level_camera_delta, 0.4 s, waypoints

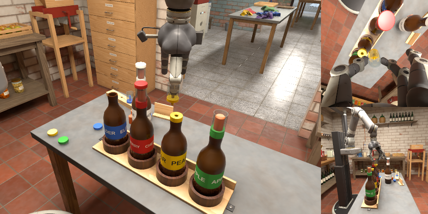R 48 281 600, 0 100 6, 4 -6 100, 30, tips 0 -28 175, 30 95 177, 0 26 177, -30 98 175. Camera 612, 2 52 85, 100 -3 0

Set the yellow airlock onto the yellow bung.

R510495455499500500486t500532486i500500500m500454475r500500500
